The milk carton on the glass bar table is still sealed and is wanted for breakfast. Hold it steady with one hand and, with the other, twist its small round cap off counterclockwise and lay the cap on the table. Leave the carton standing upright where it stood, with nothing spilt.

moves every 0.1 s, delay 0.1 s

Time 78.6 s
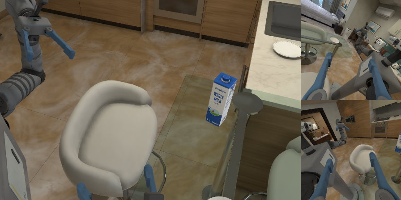C544 R481631324461529587592511537124e496693251 L423629427556527422432462437124e370693483

hold
R504499505500501500500 L506501501
R510498514499503500500 L516503502502499500500
R519496528498506499500 L532506505503497500500
R529495542497510499500 L548508507505496500500
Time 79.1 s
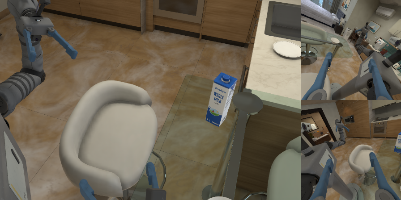C544 R483630328464530588593511535124e497691252 L427630428557529423432463436124e370692484

R538497553497513498500e515483520 L561510509506495500500e510487504
R544500561497515498500e515485525 L570511511506494499460e517485504
R546504564497516498500e514488529 L575512511507494499460e524485503
R546508565498516498500 L576513512507493499460e528485502
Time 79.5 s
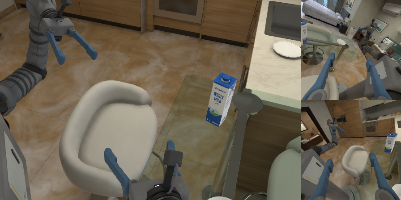C544 R498630350479536591598511518124e502685260 L452634432561535429436468430084e375687485

R546513565498516498500 L576513511507493499469e533485500
R546518564498517498500 L576513512507493499500e537486498
R545523563498517498500 L577512512507493499500e540486495
R544527562498517498500 L577512511508493499500e542486493
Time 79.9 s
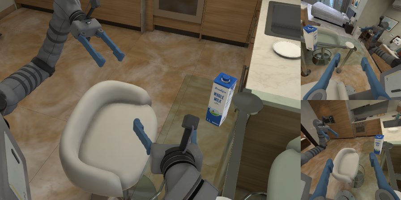C544 R511635369494539592600509502124e506684270 L474638435565540435440473424053e387682485

R543531560498517498500 L577512511508493500500e543486491
R542535559499517498500 L576512511508493500500e544485489
R541538557499517498500 L576512511508493500500e544485486
R540542556499516498500 L577511511508493499500
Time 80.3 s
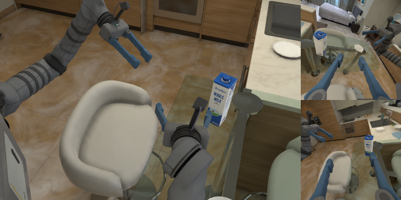C544 R525646389512541591598507484124e506687281 L499642439568546443446480418053e402677482

R539545554499516497500 L577511511508493499500
R538547553499516497500 L577512511508493499500
R537549551499517497500e493516531 L576512511508494500500
R536551550499517498500e495509526 L576512511508494500500
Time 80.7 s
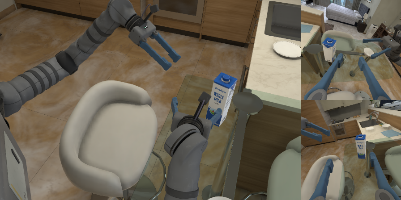C544 R538661406528542586594504467124e505692292 L524646443571551452451487414053e416670475

R535553549499517498500e497504523 L576512512508493500500
R535554548500517497500e498500524 L576512511508493500500
R533550545500515497500e498498526 L572512511508494500500
R530545541500514497500e499492526 L565511509507494500500
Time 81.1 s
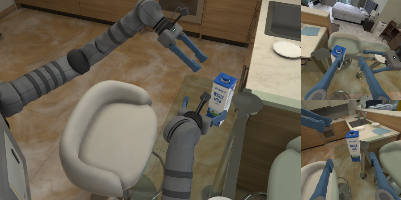C544 R550680425546542578586501449124e504692301 L552651448573556461456495410053e432661464

R526535533500511498500e502484521 L553510507506495499500
R520525526500509498500e505478515 L540508505505496499500
R514515516e505480509 L526506504
Re503487504 L514502502502498500500
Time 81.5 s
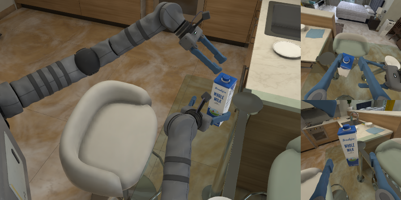C544 R557688433554541573580500441124e505686307 L564654450575557466459499409053e442652452

R503503503 L506501501501498500500
hold
hold
hold
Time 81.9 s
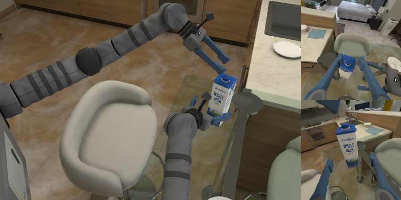C544 R557689433554541573580500440124e505685307 L565654450575558468460500408053e443651451

R507508510 L506501499
R515517520 L511503498
R522526530 L515507496
R525529534 L514512497
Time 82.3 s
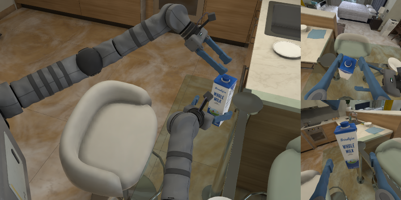C544 R562695440554541573580500441124e503686313 L569655449575557467460500408053e445648447

R526529535 L511516498
R525528534 L508519499
R521524528 L505521500
R515518520501501499460 L503520499
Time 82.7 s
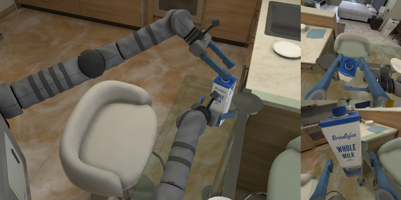C544 R569703450554541573581500441124e498685327 L571661449575558467460500408053e447649444

R509510511501501499460 L501517499
R505505505500500500460 L500513500
R502502502500500500460
R501500501500500500460
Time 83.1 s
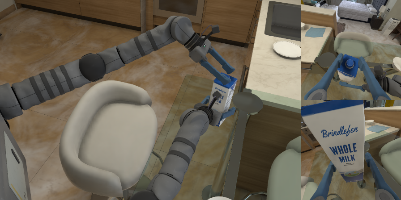C544 R572705453554541573580500441084e495684332 L571665449575557468461500408053e446654446

R500500500500500500460 L500501500
R500500500500500500460 L500500499500500500460
R500500499500500500490 L500500500500500500460
R500500500500500500490 L500500500500500500460
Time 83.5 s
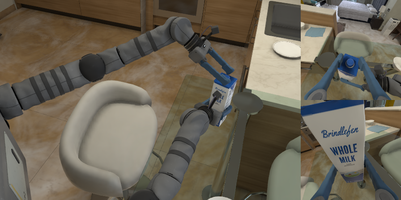C544 R571705453554541573580500441066e495684332 L571665449575557468461500408053e446654446

R500500500500500500490
R500500500500500500490
L501500499500500500463
hold
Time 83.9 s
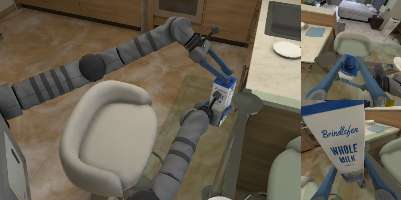C544 R571705453554541573580500441066e495684332 L571665449575557468461500408026e446654446

hold
hold
L500500500
hold
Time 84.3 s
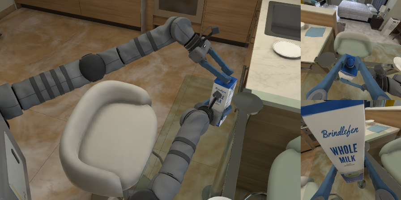C544 R571705453554541573580500441066e495684332 L571665449575558468461500408026e447654446

hold
hold
hold
L500500500500492500500
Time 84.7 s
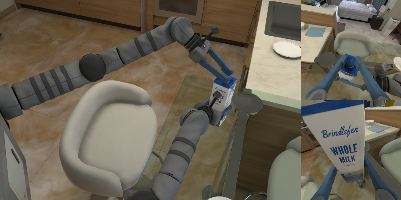C544 R571705453554541573580500441066e495684332 L571665449575558468461500408026e447654446

L500500501500484500500
L501500502500472500500e488533519
L500500502500464500500e490523514
L500500502500459500500e494505509
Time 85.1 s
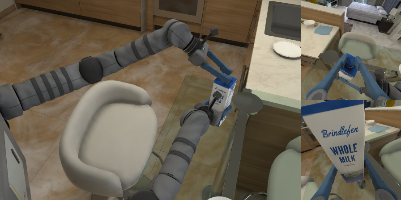C544 R571705453554540574581500441066e495685332 L571665450581558488485500401026e443662452

L500500502500457499500e499483501
L500501502500456500500e507466489
L500501502499456500500e515456474
L499502502499456500500e522452456
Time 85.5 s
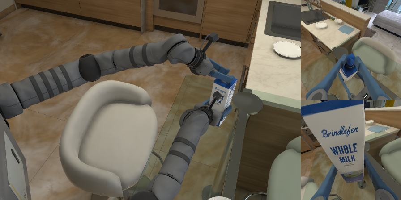C544 R571705453554540574580501440066e495685332 L571665450577558528534501406026e444654450

L499502503499457500500e527454439
L498502502499461500500e528464428
L498501502499467499519e526477423
L498501501500478499500e517488442
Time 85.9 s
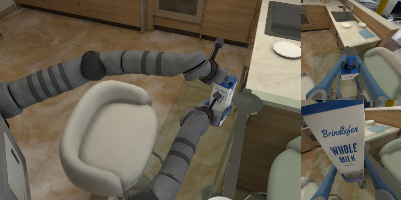C544 R571705453554540574580501441066e495685332 L571665451557558559572501430026e453641428

L499500501500490499500e507493471
R500500500 L501497501500505499500e493490515
L501498501499519500500e480486550
L501501499499534501500
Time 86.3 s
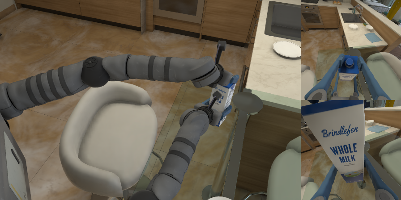C544 R571705453554540574580500441066e495685332 L571665451559557558570500428045e453638427

L500502498499545501500
L500501495499553500500
L500499495499555500500
L500496496499551499500
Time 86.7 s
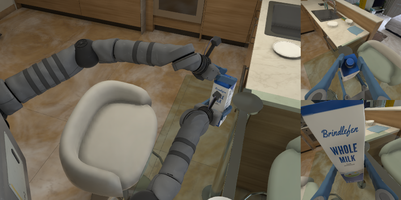C544 R571705453554540574580500441066e495685332 L572667450578559523527501404045e440641452

L500495498499546498500
L500496499499542498500
L500497499499538498500
L500498497499532498460
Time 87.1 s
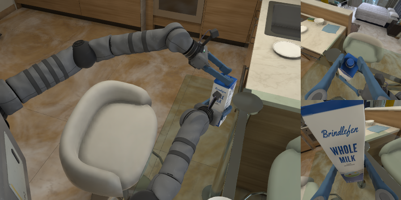C544 R571705453554541574580500441066e495685332 L571666450579559483478500402045e439648455

L500499496499521498460
L500499497500511499460
L500500499500504499460
hold
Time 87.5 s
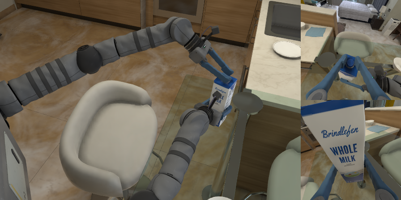C544 R571705453554541573580500441066e495685332 L572665449575557468461500408025e444647449

hold
L500499500500498500500
L500499501500491500500
L500499502500483500500
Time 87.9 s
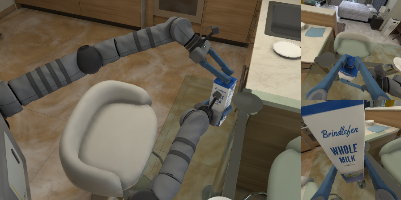C544 R571705453554541573580500440066e495685332 L572665449576557470463500407025e443648451

L500500502500474500500e481503525
L500500502500468500500e486497517
L500500502500463500500e494489505
L499500502500460500500e503481492
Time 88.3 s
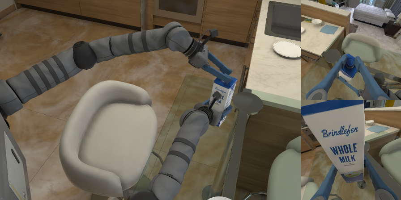C544 R571705453554540574580500441066e496685332 L572665450582558497496500400025e437647457

L499500503500458500500
L499500503500456500500
L499500503500456500500
L498501503500455500500e535478430
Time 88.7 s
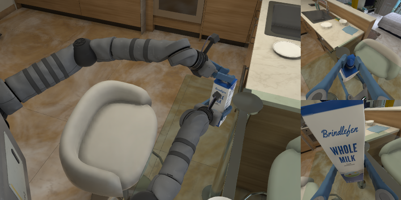C544 R571705453554540574580501440066e496685332 L572665451574558535543500410025e443640447

L498501503500459500500e534484421
L498500502500465500520
L498500501500476499500
L498500500
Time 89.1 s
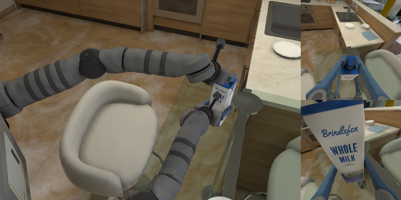C544 R571705453554540574580500440066e495685332 L571665452553557563577500436037e454637423

hold
hold
L501500499500507501500
L501500499500517501500
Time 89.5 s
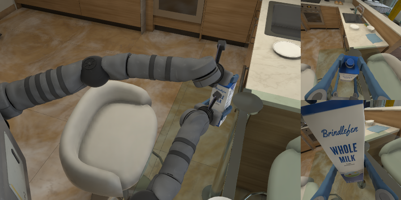C544 R571705453554540574580500441066e495685332 L571665451553557562576500435045e455637421

L501501499499531501500
L501501498499543500500
L501500495499551500500
L500499495499554500500
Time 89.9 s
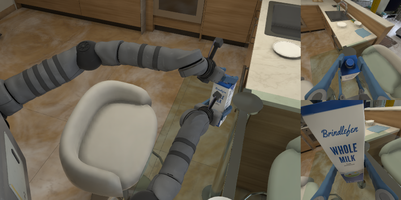C544 R571705453554541574580500441066e496685332 L572666450575558532538501408045e444636445

L500497496499551499500
L500497497499546498500
L500497498499542498500
L500498498499538498500
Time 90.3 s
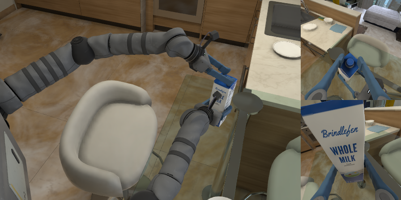C544 R571705453554541574580500441066e495685332 L572666449581559495493501400045e437644457

L500499499499534499460
L499499498499525499460
L499500497499515499460
L499500498
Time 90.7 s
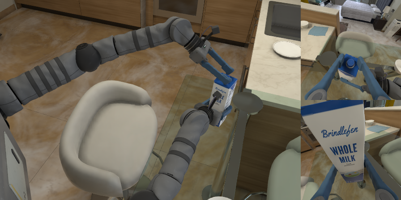C544 R571705453554541573580500441066e495685332 L571665449575558469462499408044e443646450

L500500500500502499460
L500500500500500500490
L500500500501500500490
L501500501501494500490
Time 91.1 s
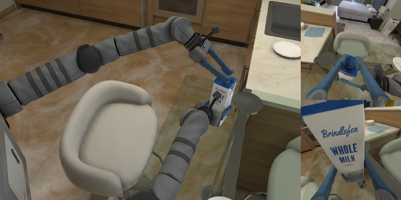C544 R571705453554541574580500441066e495685332 L571665449575557467460499408025e444646449

L501500501501487500500
L501500502500478500500
L500500503500471500500
L500500502500466500500
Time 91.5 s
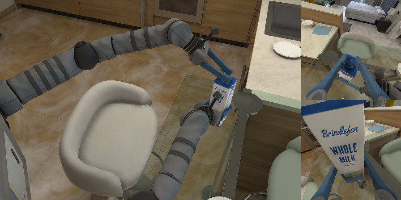C544 R571705453554540574580500440066e495685332 L572665449580558484481500402025e438646456

L500500502500462500500
L500501502500459500500
L499501503500457500500
L499501503500456500500
